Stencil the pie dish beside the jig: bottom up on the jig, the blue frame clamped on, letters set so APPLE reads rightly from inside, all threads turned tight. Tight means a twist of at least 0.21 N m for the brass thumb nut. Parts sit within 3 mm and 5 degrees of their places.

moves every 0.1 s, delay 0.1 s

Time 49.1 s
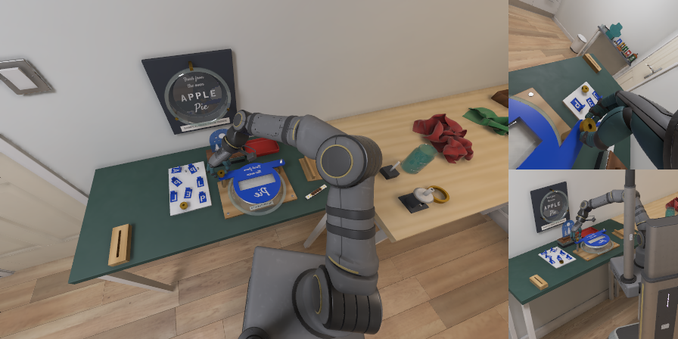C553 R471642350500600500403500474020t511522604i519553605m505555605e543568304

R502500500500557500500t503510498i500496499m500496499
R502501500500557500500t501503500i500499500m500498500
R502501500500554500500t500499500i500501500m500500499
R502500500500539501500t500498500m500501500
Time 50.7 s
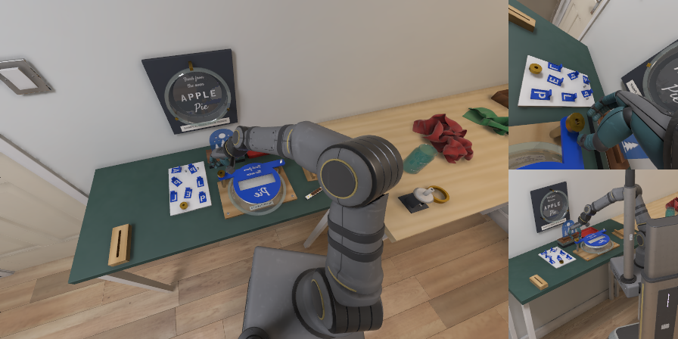C553 R470643356500600500414500550032t512516604i519561604m505562605e537559292

R503499457500492500500t508504501i500501501
R520499468500492500500t514510501
R535500488500493500500t507507500
R537500513500492500500t501502500
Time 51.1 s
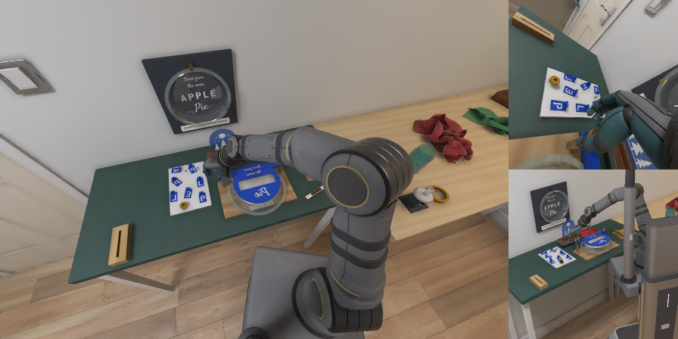C553 R468643346500600500410500543035t512515605i520562605m505563605e539556287

R529500531499492500500t498499500
R512500542500493500500t498499500m499494499
R498501545500494500500m497487498
R482501531500494500500i497492499m498485497
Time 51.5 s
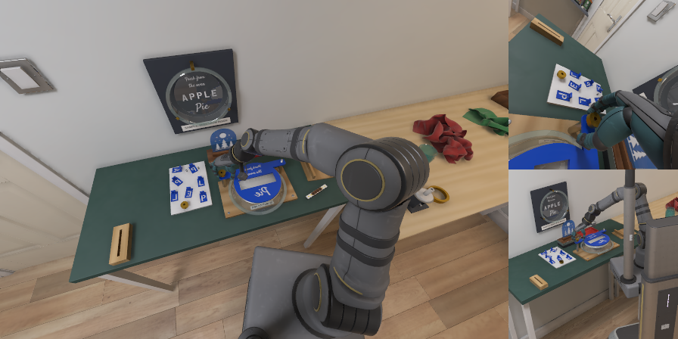C553 R476642350500600500406500534042t513517605i522569606m507572607e544557291

R468501508500493500500i498491499m499496499
R467500483500493500500i500498500m500501501
R477500466500493500500m500503501
R497499459500493500500
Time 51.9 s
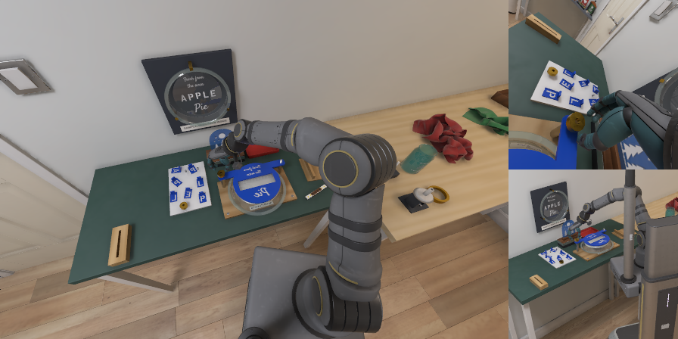C553 R469643356500600500404500527032t512516605i520561605m505560605e540562297

R513500459500492500500t508504500
R527499475500492500500t512510501
R536500498500492500500e517494493
R532499521500492500500t501501500e512505509
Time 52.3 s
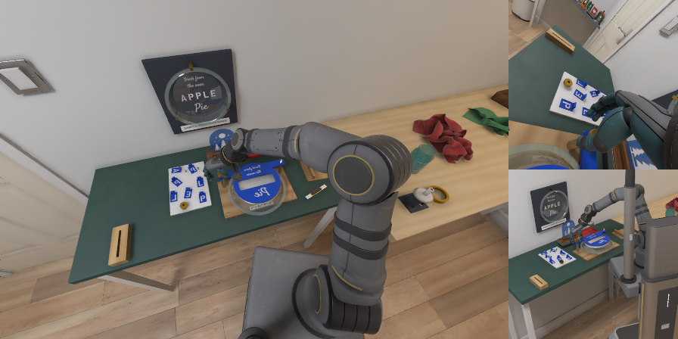C553 R470643345500600500402500519034t513515605i520562606m505562605e543558292

R520500536500492500500t499499500
R502500543500493500500t498499500m499494499
R487501541500494500500m497487498
R475501525500494500500i497493499m498486498
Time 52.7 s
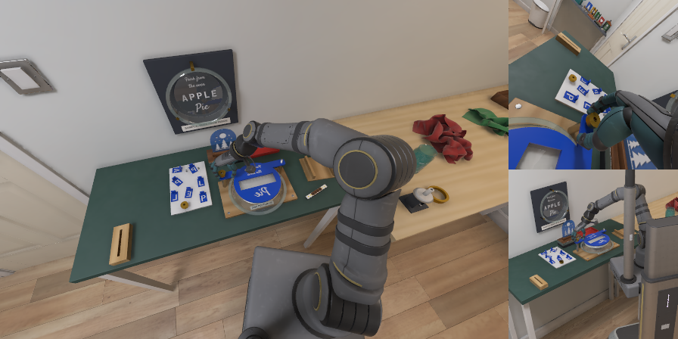C553 R476643352500600500400500509041t513517605i523569606m507572607e546561297

R467501500500494500500i497491499m500497500
R472500475500493500500i499498500m500501500
R486500461501493500500
R507500459500492500500i501501500m500502500
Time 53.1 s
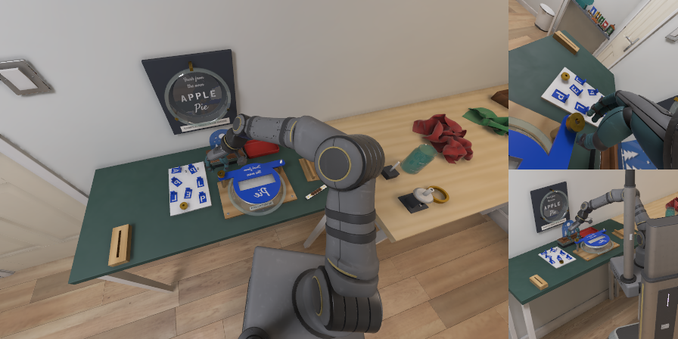C553 R468643355500600500400500502032t512516605i519561605m505560605e541566302

R523500463500492500500t509504500
R532499482500492500500t513510500
R536499507500493500500t506506500
R526499529499493500500t500502500
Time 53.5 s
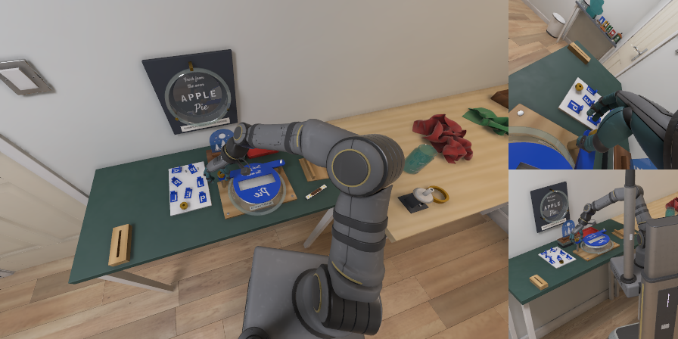C553 R472643345500600501400500494034t513515604i520562605m505562605e544562297

R511500541499493500500t498500500
R492501542500493500500m499495499
R478502535500493499500t499499500m497487498
R470502515501494499500i497492499m498487498
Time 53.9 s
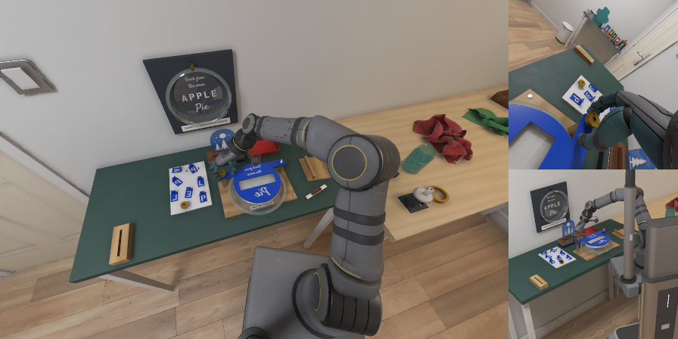C553 R476643353500600499401500485041t513517604i523570606m506571606e546567303

R468501490501493500500i497491499m500497499
R479500469501493500500i499497500m500501500
R496499459500493500500i500500501
R517499462500493500500i500501500
